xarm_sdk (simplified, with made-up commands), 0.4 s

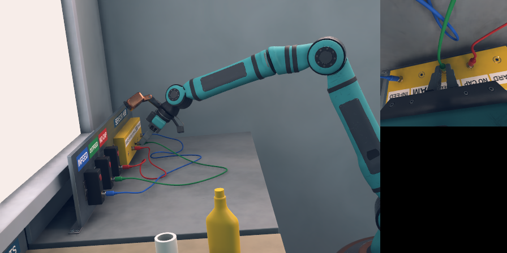R 961 67 69, 67 21 -71, -30 96 0, 13. Camera 123 1679 507, 36 -91 -22, -93 -35 -10
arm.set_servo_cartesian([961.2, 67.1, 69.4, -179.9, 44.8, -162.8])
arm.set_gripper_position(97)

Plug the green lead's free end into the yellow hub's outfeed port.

arm.set_servo_cartesian([977.6, 71.9, 70.5, -179.9, 45.0, -162.8])
arm.set_gripper_position(0)
